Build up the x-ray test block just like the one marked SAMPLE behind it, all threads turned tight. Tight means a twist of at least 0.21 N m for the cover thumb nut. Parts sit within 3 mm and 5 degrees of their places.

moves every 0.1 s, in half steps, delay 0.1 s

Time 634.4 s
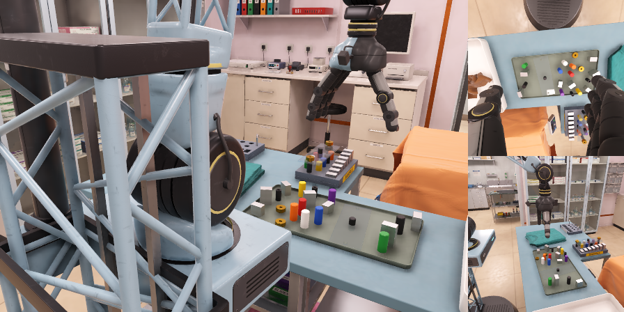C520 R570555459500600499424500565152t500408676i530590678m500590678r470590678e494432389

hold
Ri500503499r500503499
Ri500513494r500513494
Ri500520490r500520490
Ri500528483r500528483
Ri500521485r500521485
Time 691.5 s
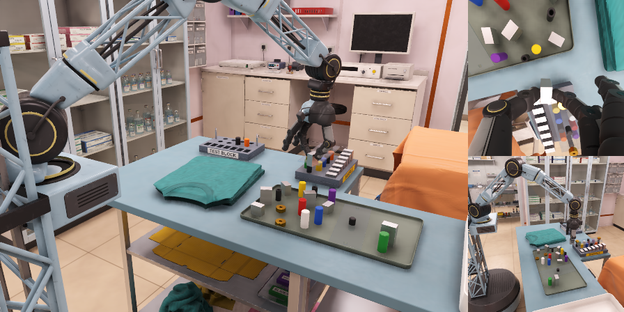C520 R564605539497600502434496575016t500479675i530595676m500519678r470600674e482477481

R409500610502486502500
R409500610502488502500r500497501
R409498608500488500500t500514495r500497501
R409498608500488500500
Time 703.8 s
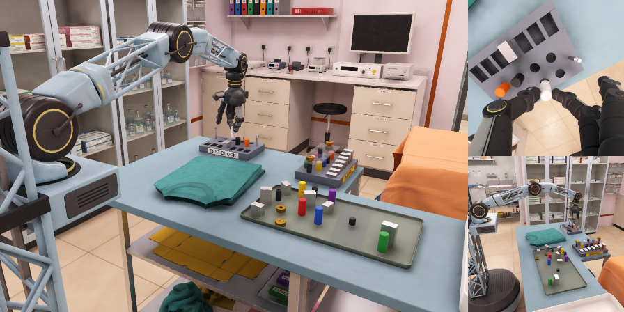C520 R501614647498600503456497590016t500479675i530599675m500519677r470602674e452518544

R500500498502500500500
R500500498
hold
hold
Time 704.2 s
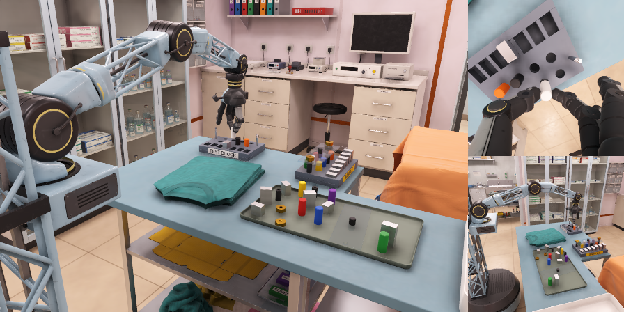C520 R501615647498600504456496590016t500479675i530599675m500519677r470602674e452517544

R502504500
R502510498
R502516498
R500518500
R500524500
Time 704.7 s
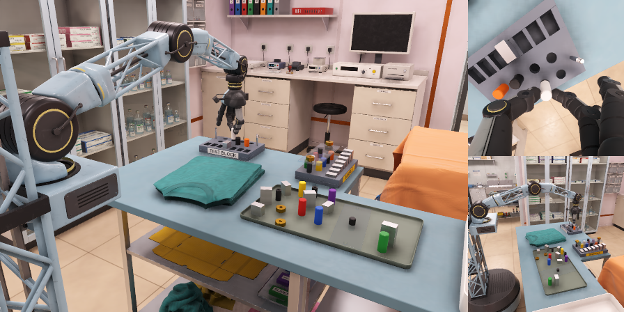C520 R502617647498600504456496590016t500479675i530599675m500519677r470602674e452518544

R500532500
R500524500
R502510500
hold
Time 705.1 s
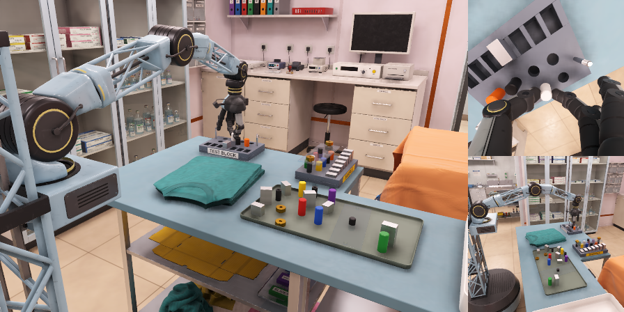C520 R502622647498600504456496590016t500479675i530599675m500519677r470602674e452521545

hold
hold
Rt500508498m500488496r500503498
Rt500501500m500499500r500501500
Rt500499500m500501500
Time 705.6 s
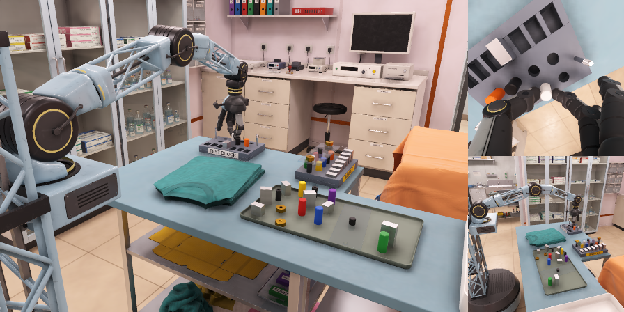C520 R502622647498600504456496590017t500479676i530599675m500519678r470601674e453521545

Rr500501499
Rt500499499m500500499
Rt500499500
Rt500496500i500505497m500503500r500502499
Rt500496500r500501500
